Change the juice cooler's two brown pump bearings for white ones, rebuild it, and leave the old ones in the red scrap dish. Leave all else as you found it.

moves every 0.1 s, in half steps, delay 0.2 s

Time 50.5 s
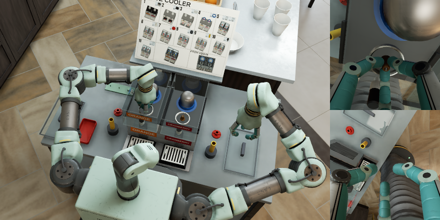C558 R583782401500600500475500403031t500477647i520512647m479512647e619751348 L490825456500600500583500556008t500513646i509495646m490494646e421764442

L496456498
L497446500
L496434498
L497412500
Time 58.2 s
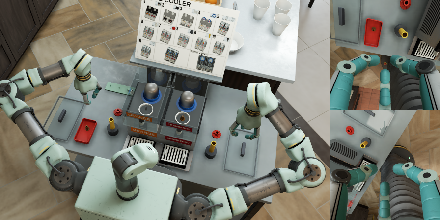C558 R583782401501600500475500403031t500477647i520512647m479512647e619751348 L431806456500600501588499547021t500519647i516491647m484491647e371754419

L626420481500494500500
L637444480
L643464481499496498500
L648480482499496498500
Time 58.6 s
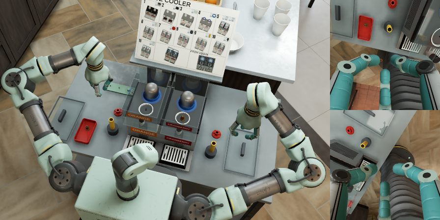C558 R583782401501600500475500403031t500477647i520512647m479512647e619751348 L446789454500600500587500549021t500519647i516491647m484491647e383743425

R498498497 L650490481499496498500
L651494482502496499500
L651496482502496499500
L651498482502496499500
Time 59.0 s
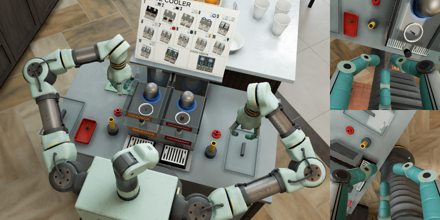C558 R583782401501600500475500403031t500477647i520512647m479512647e619751348 L468785451500600500586500551021t500519647i516491647m484491647e402739432

L651498482
L651498482502496499500
L651498482502496499500
L648502482502496499500
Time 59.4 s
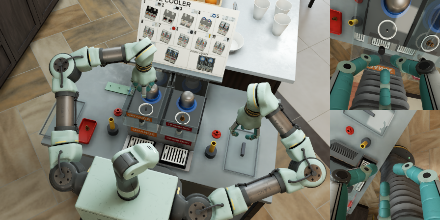C558 R583782401501600500475500403031t500477647i520512647m479512647e619751348 L492784449500600500585500553021t500519647i516491647m484491647e424737435

L646510482500496497500
L634536483500496497500
L616564486
L580598490
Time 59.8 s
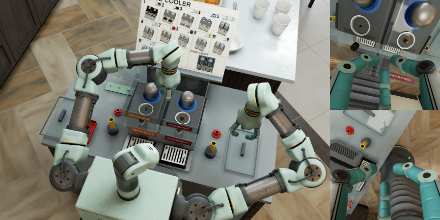C558 R583782401500600500475500403031t500477647i520512647m479512647e619751348 L515785446500600500584500555021t500519647i516491647m484491647e447737433

L548616494
L519612496
L505592496
L499558496
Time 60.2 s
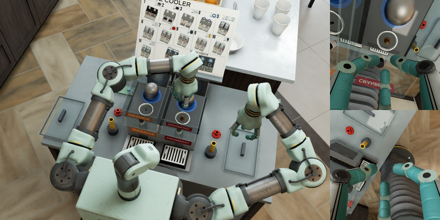C558 R583782401500600500475500403031t500477647i520512647m479512647e619751348 L531797445500600500583500556021t500519647i516491647m484491647e461745432

L498530497500500500500
hold
hold
hold
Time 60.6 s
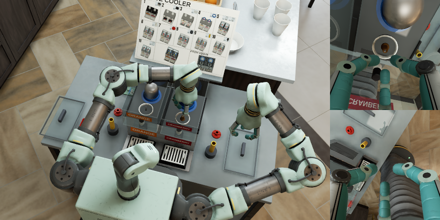C558 R583782401500600500475500403031t500477647i520512647m479512647e619751348 L532809444500600500583500556021t500519647i516491647m484491647e461753434

hold
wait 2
L495496496
L493496498
hold
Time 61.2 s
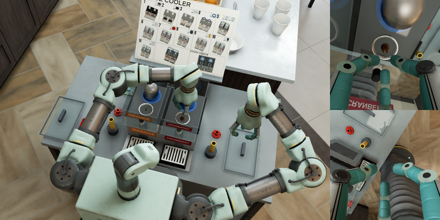C558 R583782401500600500475500403031t500477647i520512647m479512647e619751348 L532810445500600500583500556021t500519647i516491647m484491647e462753434

hold
hold
hold
L499512498t500502500i502499500m498499500
L500530497
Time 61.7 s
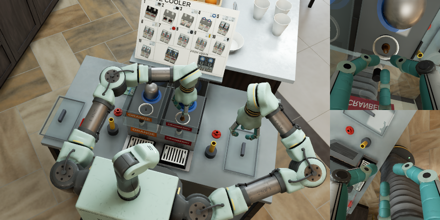C558 R583782401500600500475500403031t500477647i520512647m479512647e619751348 L531809444500600500583500556021t500519647i516491647m484491647e461753434

L500550497
L500562497e505552506
L499560498
L498552497
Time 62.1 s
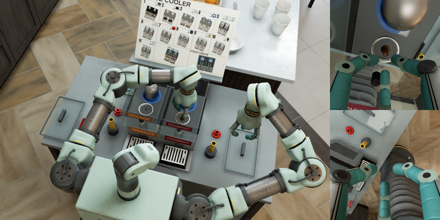C558 R583782401500600500475500403031t500477647i520512647m479512647e619751348 L532814444500600500583500556025t500520647i517490647m483490647e461755435

L496542498
L498536497
hold
L498512497
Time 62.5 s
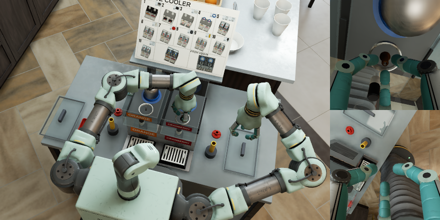C558 R583782401500600500475500403031t500477647i520512647m479512647e619751348 L532823444500600500583500556025t500520647i518490647m482490647e461762436

hold
hold
hold
hold
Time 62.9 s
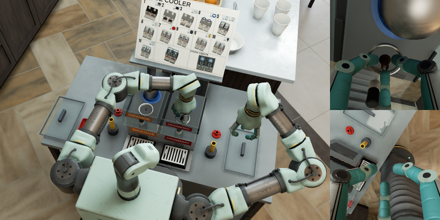C558 R583782401500600500475500403031t500477647i520512647m479512647e619751348 L532825444500600500583500556025t500520647i518490647m482490647e461764436

Lt500494500i495503500m505503500
hold
Lt500494500i495503500m505503500
Lt500494499i495503499m505503499
Lt500494500i495503500m505503500
Lt500499500i497502500m505503500
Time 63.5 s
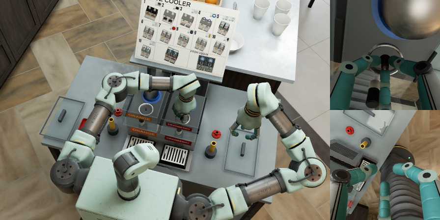C558 R583782401500600500475500403031t500477647i520512647m479512647e619751348 L532825444500600500583500556014t500515647i513492647m487492647e461764436

Lt500498499i497502499m502501499
Lt500494497i493504496m506503496
Lt500492496i490506494m508505494
Lt500493497i493504496m507504496
L496490498t500494497i493504496
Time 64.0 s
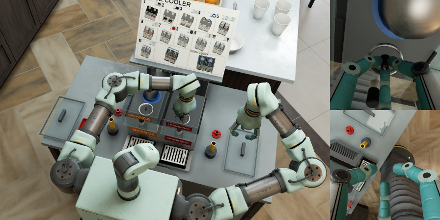C558 R583782401500600500475500403031t500477647i520512647m479512647e619751348 L532825444500600500583500556009t500513647i511493648m490494647e461764436

L496478498
L496464498
L498456497
L498448497
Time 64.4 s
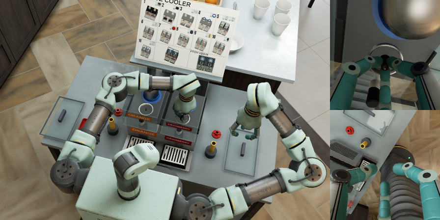C558 R583782401500600500475500403031t500477647i520512647m479512647e619751348 L532824444500600500583500556008t500512647i511494647m490494647e461763436

L498436497
L498416497
L496390498
L490370497
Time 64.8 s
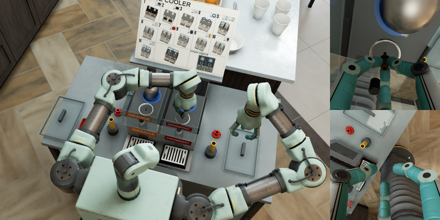C558 R583782401500600500475500403031t500477647i520512647m479512647e619751348 L532817444500600500583500556008t500512647i511494647m490494647e461759435

L480356497
L453366497
L419388498e432434498
L384422499500502500500e396458515
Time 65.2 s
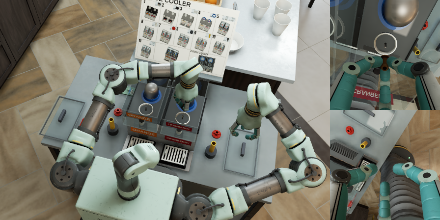C558 R583782401500600500475500403031t500477647i520512647m479512647e619751348 L531800444500600500583500556008t500512647i511494647m490494647e461747433

L360456499
L348478500500504500500t500493497i492505495m507504496
L344492498t500493496m508505495
L344496498500504500500t500492496i490506494m509506495
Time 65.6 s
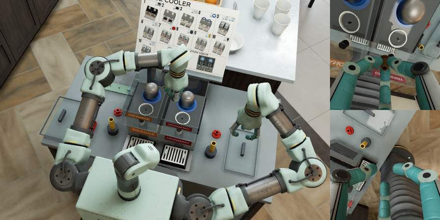C558 R583782401500600500474500403031t500477647i520512647m479512647e619751349 L517786445500600500583499555008t500512647i511494647m490494647e448738434

L343498497500504503500
L343498497500504503500
L342498498498504501500t500494497i492505496m508504496
L343498500t500495498i494504497m507503497
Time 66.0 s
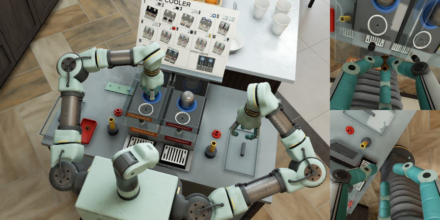C558 R583782401500600500475500403031t500477647i520512647m479512647e619751348 L494785445501600501584499554008t500512647i510494646m490495646e424738436

L343498500500504500500m507503496
L343504500m507504496
L344510498501504502500t500494497
L348524500498504501500
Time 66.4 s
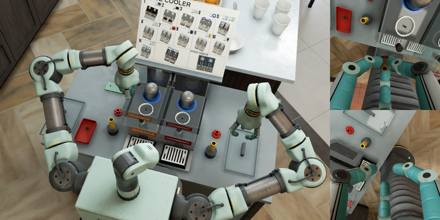C558 R583782401500600500475500403031t500477647i520512647m479512647e620751348 L470785445501600501585499552008t500512647i511494647m490494647e402739432

L354542501498504501500
L365566503498504501500
L381588504500504500500
L400610507501504502500
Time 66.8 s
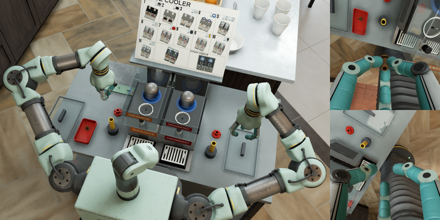C558 R583782401500600500475500403031t500477647i520512647m479512647e620751348 L447788446501600501586499550008t500512647i511494647m490494646e381742423

L420624507501504502500
L438636506501504502500
L450640507500504500500
L458644507500504500500
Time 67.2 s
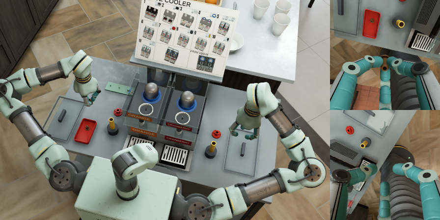C558 R583782401501600500475500403031t500477647i520512647m479512647e620751348 L431803447500600501587500549008t500512647i511494647m490494646e368752416

L460646507500504500500
L460646507500504500500
L460646507i492504496
L460644507502504499500t500493496i491505495m508505495
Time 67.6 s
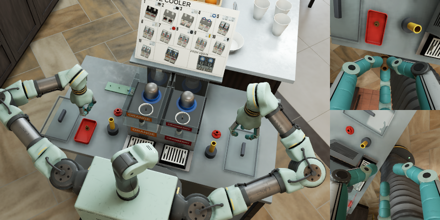C558 R583782401500600500475500403031t500477647i520512647m479512647e619751348 L424825449500600500588500547008t500512647i511494647m490494646e363764413

L463642507t500492496i490505494m509505495
L466630505502504499500
L471608504i491506495m510505495
L480574503
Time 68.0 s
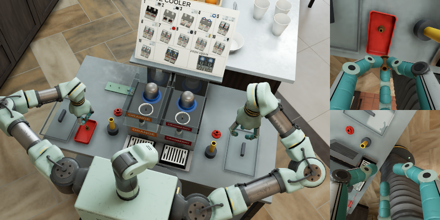C558 R583782401501600500475500403031t500477647i520512647m479512647e619751348 L418848451500600500589500545008t500511646i510494646m490494646e361773412

L487542500
Lt500495498i494504497m507504497
hold
hold
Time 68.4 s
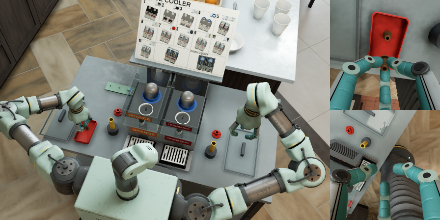C558 R583782401501600500475500403031t500477647i520512647m479512647e619751348 L414862452501600500590500544008t500511646i511494646m490494646e361779411

Lm507504496
hold
hold
hold
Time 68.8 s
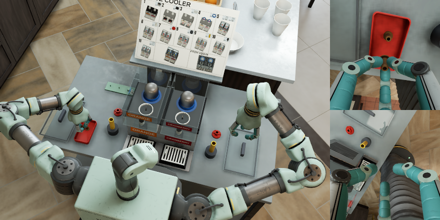C558 R583782401501600500475500403031t500477647i520512647m479512647e619751348 L414863452501600500590499544008t500512647i511494647m489494647e361779411

L503498498
hold
L504498499
hold
L502496499
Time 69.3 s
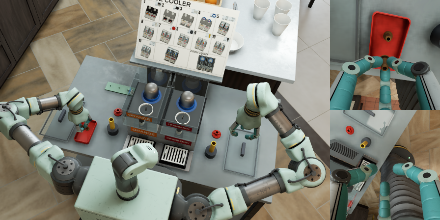C558 R583782401501600500475500403031t500477647i520512647m479512647e619751348 L414863452501600500590499544008t500512647i511494647m490494646e361779411

hold
hold
L500520497501498502500
L500542497
L502558499
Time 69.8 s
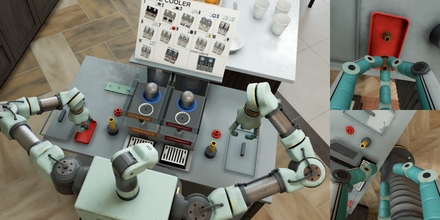C558 R583782401501600500475500403031t500477647i520512647m479512647e619751348 L414863452501600500590499544008t500512647i511494647m490494646e361779411

L502560499500498500500
L502554499500498500500
L499546498
L499530498
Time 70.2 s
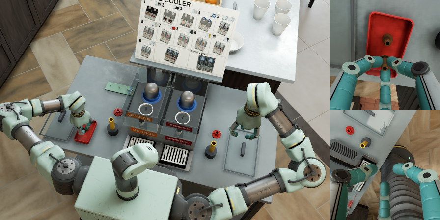C558 R583782401501600500475500403031t500477647i520512647m479512647e619751348 L415870452500600501589500545008t500512647i511494647m490494646e363783413

hold
hold
L500500497
hold
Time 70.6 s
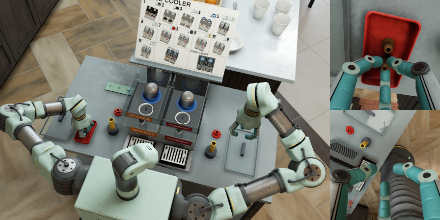C558 R583782401501600500475500403031t500477647i520512647m479512647e619751348 L414876452500600500589500545008t500512647i511494647m490494646e364786413

hold
Lt500496498i495503497m505502497
L499496498t500499499i498501499m502501499
L499494498t500501500i501500500m499500500
L499490498t500502500i502499500m498499500
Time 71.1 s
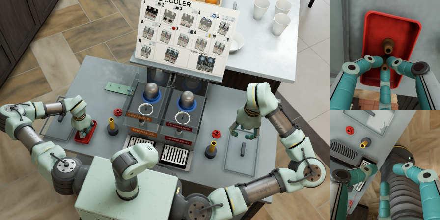C558 R583782401501600500475500403031t500477647i520512647m479512647e619751348 L415877452500600501589500545009t500512647i511494647m489494646e364786413

L500480497t500503500i503498500m497498500
L500468497t500504500i504498500m496498500
L500448497t500504500m497498500
L502430499
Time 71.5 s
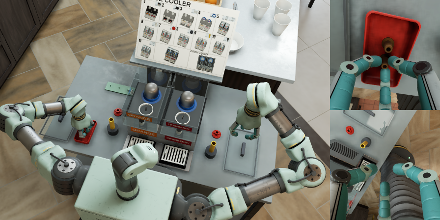C558 R583782401501600500475500403031t500477647i520512647m479512647e619751348 L414875452500600501589500545014t500515647i513492647m487493647e364785413

L505402496500496500500m499499500
L506378495500490500500e488446494
L508360491500478500500
L512352486498468501500
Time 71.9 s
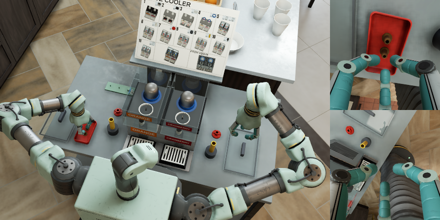C558 R583782401501600500475500403031t500477647i520512647m479512647e619751348 L415867452500600501589500546020t500518647i516491647m485492647e362781412

L515350484498460501500
L517350482498454501500
L518350481500452500500
L518348481500452500500
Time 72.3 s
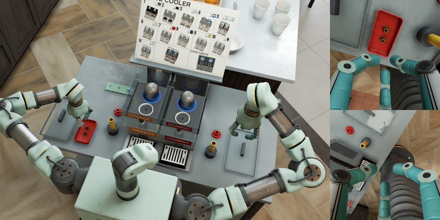C558 R583782401501600500475500403031t500477647i520512647m479512647e619751348 L417843450500600501580500560020t500518647i516491647m484491647e360773410

L518348481500454500500
L518348481497454500500
L520350480497454500500
L520350480497452500500
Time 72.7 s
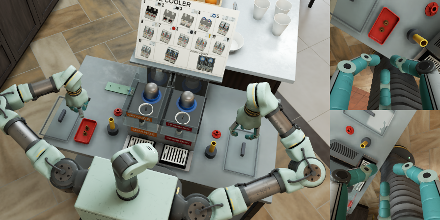C558 R583782401501600500475500403031t500477647i520512647m479512647e619751348 L419820448500600501563499578020t500518647i516491647m484491647e359765410

L518352481500452500500e528426511
L517358482500456500500
L515378484500462500500
L512404486498470501500
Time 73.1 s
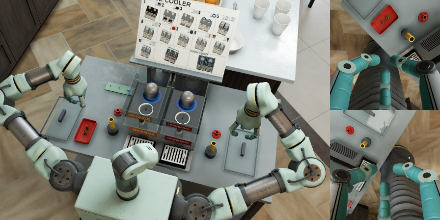C558 R583782401501600500475500403031t500477647i520512647m479512647e619751348 L422798445500600500541500591020t500518647i516491647m484491647e362756411

L507438490
L504466495500490500500
L500486497500496500500
hold
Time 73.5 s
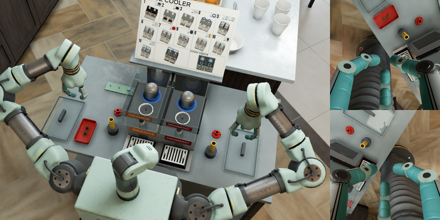C558 R583782401501600500475500403031t500477647i520512647m479512647e619751348 L424783443500600500527500596020t500518647i516491647m484491647e365747411

hold
hold
B499505493
B496514481
B494524466
